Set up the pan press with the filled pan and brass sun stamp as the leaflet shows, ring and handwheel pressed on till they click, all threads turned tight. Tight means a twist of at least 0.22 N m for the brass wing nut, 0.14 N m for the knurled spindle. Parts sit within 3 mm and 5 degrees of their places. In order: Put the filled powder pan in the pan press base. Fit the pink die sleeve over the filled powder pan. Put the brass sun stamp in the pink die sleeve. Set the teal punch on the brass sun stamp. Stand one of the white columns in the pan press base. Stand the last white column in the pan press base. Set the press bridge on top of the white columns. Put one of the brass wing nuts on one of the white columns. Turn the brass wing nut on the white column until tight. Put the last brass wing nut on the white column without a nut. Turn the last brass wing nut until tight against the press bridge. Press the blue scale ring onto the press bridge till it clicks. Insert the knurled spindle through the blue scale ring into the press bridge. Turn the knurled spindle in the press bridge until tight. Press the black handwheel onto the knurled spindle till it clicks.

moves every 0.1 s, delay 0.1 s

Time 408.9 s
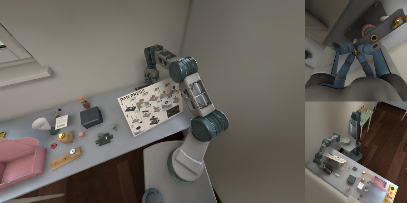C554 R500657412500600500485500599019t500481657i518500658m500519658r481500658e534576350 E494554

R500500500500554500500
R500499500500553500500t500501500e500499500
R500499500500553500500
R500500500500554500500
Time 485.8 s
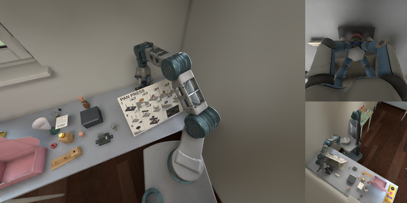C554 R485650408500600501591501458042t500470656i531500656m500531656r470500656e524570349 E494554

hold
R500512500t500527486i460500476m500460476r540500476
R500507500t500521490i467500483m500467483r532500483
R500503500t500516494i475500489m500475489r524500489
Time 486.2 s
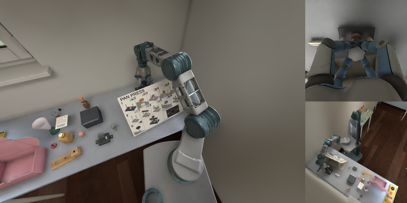C554 R485650407500600500591500458042t500470656i531500656m500531656r470500656e525570348 E494554

R500501500t500513496i480500492m500479492r520500492
R500499500t500510496i483500493m500483493r517500493
R500497500t500509497i485500495m500485495r514500495
Rt500508497i487500495m500487495r513500495
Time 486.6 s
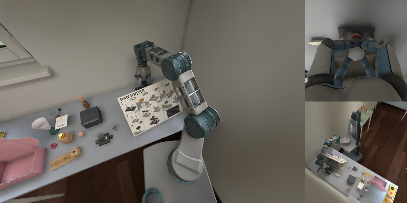C554 R485649407500600500591500458044t500469657i532500657m500532657r469500657e525570348 E494554

Rt500507498i488500496m500488496r512500496
Ri489500496m500488496r511500496
Rt500506498m500489496r510500496
Ri490500496
Rt500503499i495500498m500495498r505500498
Rt500501500i499500500m500499500r501500500
Rt500498500i502500500m500502500r498500500
Rt500496500i504500500m500504500r496500500
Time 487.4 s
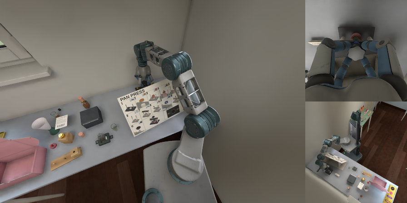C554 R485649407500600500591500458048t500467657i534500658m500534658r467500657e525570348 E494554

Rt500495500i504500500m500504500r496500500
Rr496500500
Ri502500500m500502500
Rt500499500r498500500
Ri501500500
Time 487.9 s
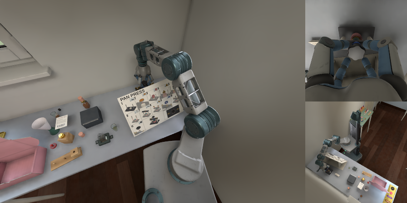C554 R485649407500600500591500458057t500462657i538500658m500538658r462500658e525569348 E494554

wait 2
R500491500t500488500i511500500m500512500r489500500
R500481500501500500500
R500468500503500502500i509500500m500509500
R501460499506500504500
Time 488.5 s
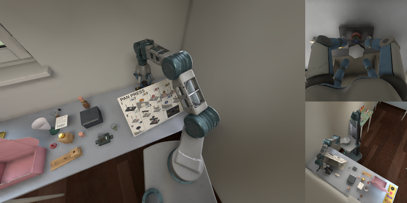C554 R485644407499600501591501458077t500452657i547500658m500548658r453500658e526567346 E494554

R502461499510500507500
R502468498513500510500
R501473498515500511500
R501475498515500511500
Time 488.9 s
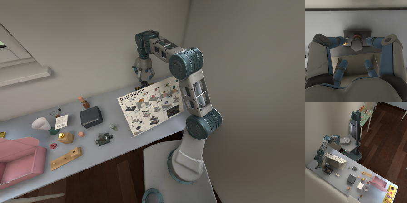C554 R485628407488598517590518460080t500450657i549500658m500549658r451500658e536558335 E494554

R501476499515500511500
R501476499516500511500
R502475498516500511500
R501475498515500511500
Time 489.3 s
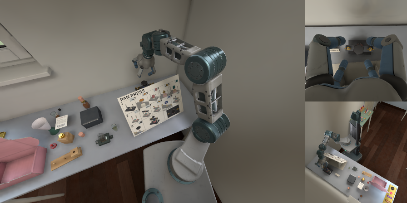C554 R485618407474588539585540466080t500450657i549500658m500549658r451500658e546552322 E494554

R501477499514500510500
R501480499513500509500
R501485499510499507500
R501490499507499505500
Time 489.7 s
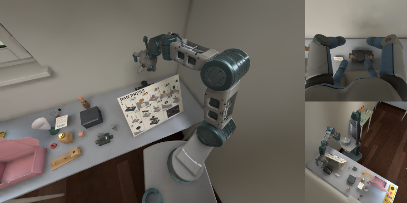C554 R485608407463574555579557476080t500450657i549500658m500549658r451500658e553548313 E494554

R500495500504500503500
hold
hold
hold
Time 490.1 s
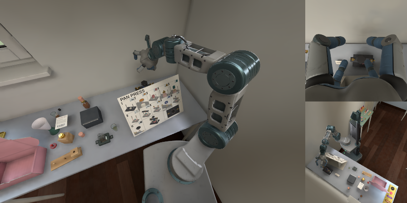C554 R485606407460570559577561480080t500450657i549500658m500549658r451500658e555548312 E494554

hold
hold
hold
hold
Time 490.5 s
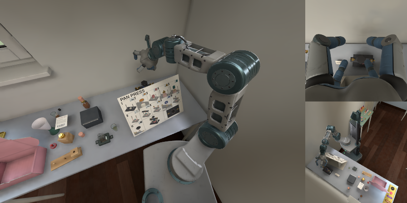C554 R485606407460570559577561479080t500450657i549500658m500549658r451500658e554548312 E494554

hold
hold
hold
hold
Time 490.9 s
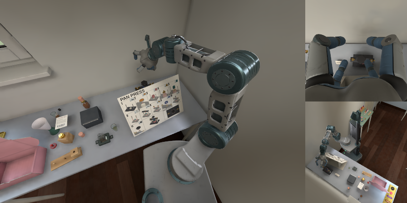C554 R485606407460570559577561479080t500450657i549500658m500549658r451500658e554548312 E494554

done
